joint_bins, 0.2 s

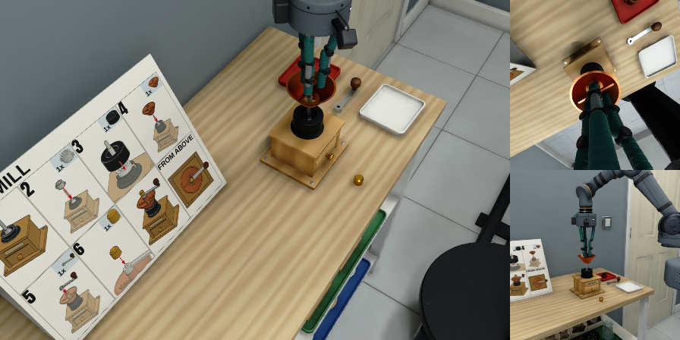R joints -15 -16 29 92 -19 71 -1, 544 237 206, -1 0 -100, 21 -98 0, 18. Torso joints 777. Camera 220 864 864, 35 -49 -80, -82 -58 -1

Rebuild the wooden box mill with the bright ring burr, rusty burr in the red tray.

128 128 130 130 129 124 129 19 128
